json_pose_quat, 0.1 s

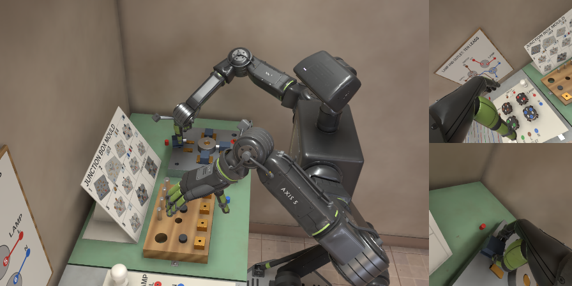R 521 -316 90, 0 0 -100, 22 -98 0, 28, tips 14 25 124, 23 68 125, 7 68 125, -10 43 56, -22 42 51. L 352 390 471, 0 0 -100, -100 0 0, 96, tips 15 12 123, 21 -106 124, 4 -106 125, -13 -107 122, -28 -104 102. Base. Camera 278 1019 1173, 6 -77 -63, -99 -10 3
{"right": {"position": [0.521, -0.316, 0.090], "rotation": [0.002, 0.994, 0.108, 0.000], "gripper": 0.028, "thumb": [0.014, 0.025, 0.124], "index": [0.023, 0.068, 0.125], "middle": [0.007, 0.068, 0.125], "ring": [-0.010, 0.043, 0.056], "little": [-0.022, 0.042, 0.051]}, "left": {"position": [0.352, 0.390, 0.471], "rotation": [0.001, 0.707, -0.707, 0.000], "gripper": 0.096, "thumb": [0.015, 0.012, 0.123], "index": [0.021, -0.106, 0.124], "middle": [0.004, -0.106, 0.125], "ring": [-0.013, -0.107, 0.122], "little": [-0.028, -0.104, 0.102]}, "base": [0.000, 0.000, 0.000]}

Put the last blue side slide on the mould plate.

{"right": {"position": [0.521, -0.315, 0.089], "rotation": [-0.003, 0.995, 0.104, 0.007], "gripper": 0.013, "thumb": [0.017, 0.053, 0.115], "index": [0.022, 0.053, 0.121], "middle": [0.006, 0.053, 0.119], "ring": [-0.010, 0.043, 0.055], "little": [-0.021, 0.042, 0.051]}}
